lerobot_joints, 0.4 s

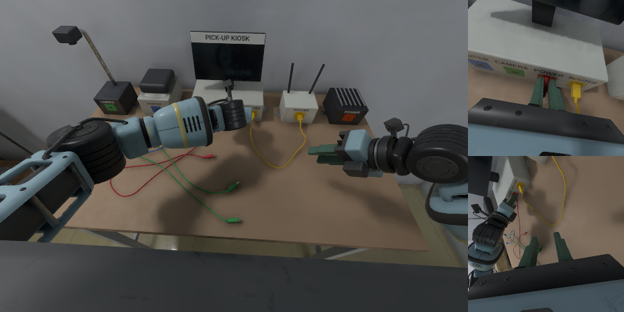R joints 48 51 -22 131 65 -71 -112, 462 -192 139, 45 55 -70, -13 -74 -66, 32. L joints 96 10 -88 71 24 -64 -104, 699 28 50, 75 0 -66, -1 -100 0, 11. Torso joints 402. Base. Head 3 55. Camera 184 4 517, 57 3 -82, 5 -100 0
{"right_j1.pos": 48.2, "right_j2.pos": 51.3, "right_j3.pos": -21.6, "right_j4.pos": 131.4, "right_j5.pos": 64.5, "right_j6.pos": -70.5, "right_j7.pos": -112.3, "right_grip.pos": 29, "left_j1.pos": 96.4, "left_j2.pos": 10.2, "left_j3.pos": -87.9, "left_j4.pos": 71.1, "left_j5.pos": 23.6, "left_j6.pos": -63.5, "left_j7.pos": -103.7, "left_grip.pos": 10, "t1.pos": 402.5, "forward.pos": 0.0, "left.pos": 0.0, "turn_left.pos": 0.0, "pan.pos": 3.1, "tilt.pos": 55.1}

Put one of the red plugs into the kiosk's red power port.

{"right_j1.pos": 48.1, "right_j2.pos": 51.4, "right_j3.pos": -21.5, "right_j4.pos": 131.6, "right_j5.pos": 64.5, "right_j6.pos": -70.5, "right_j7.pos": -112.2, "right_grip.pos": 29, "left_j1.pos": 96.2, "left_j2.pos": 10.8, "left_j3.pos": -88.0, "left_j4.pos": 72.5, "left_j5.pos": 22.0, "left_j6.pos": -63.9, "left_j7.pos": -102.5, "left_grip.pos": 23, "t1.pos": 402.4, "forward.pos": 0.3, "left.pos": -0.1, "turn_left.pos": 0.0, "pan.pos": 3.1, "tilt.pos": 55.1}
